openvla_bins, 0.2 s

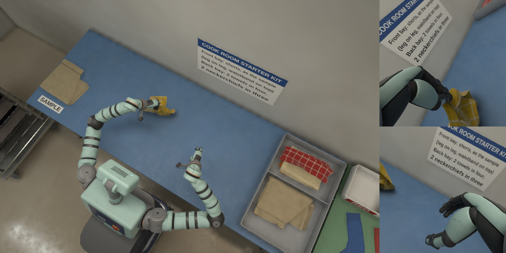R 23 155 1514, -19 4 98, 55 -82 15, 48, tips 13 9 105, 18 70 105, 3 70 105. L -195 -110 1637, 17 26 95, -86 51 1, 0, tips 10 -37 103, 17 -34 102, 3 -42 106. Base. Camera 1707, -2 -34 -94

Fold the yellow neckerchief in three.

128 128 128 128 128 128 154 128 128 128 128 128 128 128 128 128 128 125 108 130 130 122 0 128 128 128 128 128 128 128 128 128 128 128 128
